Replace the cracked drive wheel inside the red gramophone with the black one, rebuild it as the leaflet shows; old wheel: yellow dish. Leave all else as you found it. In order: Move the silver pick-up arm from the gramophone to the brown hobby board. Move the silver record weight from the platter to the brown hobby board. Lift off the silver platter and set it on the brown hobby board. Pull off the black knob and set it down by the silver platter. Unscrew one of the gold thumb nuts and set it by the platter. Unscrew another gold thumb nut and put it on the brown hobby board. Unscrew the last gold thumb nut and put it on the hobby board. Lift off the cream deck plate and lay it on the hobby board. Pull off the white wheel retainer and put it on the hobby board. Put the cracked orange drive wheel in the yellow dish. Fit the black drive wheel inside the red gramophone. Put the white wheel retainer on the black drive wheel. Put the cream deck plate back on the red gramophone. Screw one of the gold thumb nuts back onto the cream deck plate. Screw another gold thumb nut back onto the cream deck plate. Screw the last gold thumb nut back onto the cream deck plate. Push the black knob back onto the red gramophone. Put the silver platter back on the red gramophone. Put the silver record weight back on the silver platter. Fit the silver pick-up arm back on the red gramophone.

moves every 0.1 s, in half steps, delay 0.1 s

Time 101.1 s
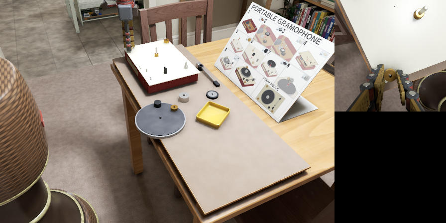C541 R458636515500600501509501400023e411490458

R500496494500412500500
R500496494500392500500
R500496494500388500500
R500496494500386500500
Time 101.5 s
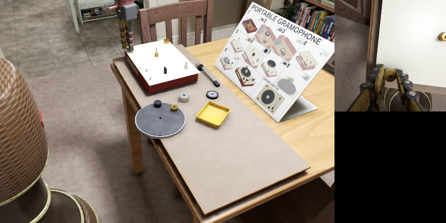C541 R458636515500600501572501431023e412491458

R500496494499386498500
R501496496499388498500
R501496496499388498500
R503496495499386498500
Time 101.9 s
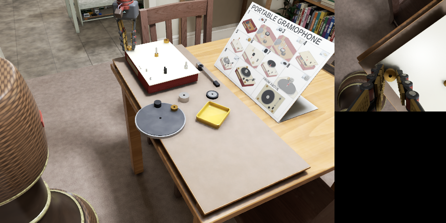C541 R458636515500600501600500495023e412491458

R503496495499386498500
R501496496499386498500
R501496498499386498500
R501496498499386498500
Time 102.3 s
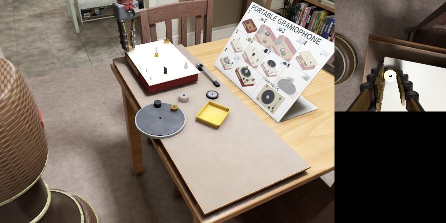C541 R458636515499600500564500577023e412491459

R501496498499388498500
R501496498502388499500
R499496498502394499500
R499492498501432498500
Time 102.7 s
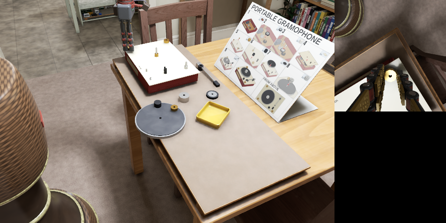C541 R458636515499600500498500600023e412491459

R499490498499474498500
hold
hold
hold
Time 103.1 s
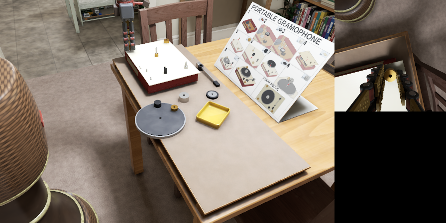C541 R458635516500600500478500598023e411491459

R499484498
R501474498
R503466497502508499500
R509470495500520500500
R524474498500536500500
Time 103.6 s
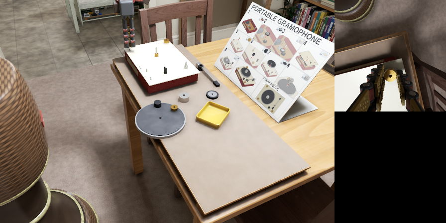C541 R458631516500600500480500598023e411488457

R539480500500548500500
R554486500500562500500
R566490501500576500500
R572496499500584500500
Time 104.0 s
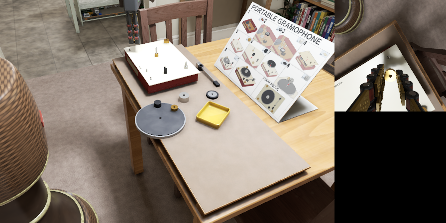C541 R466627516500600500514500599023e414489456

R577498500500586500500
R576500498500586500500
R576500498499588498500
R574504498499588498500
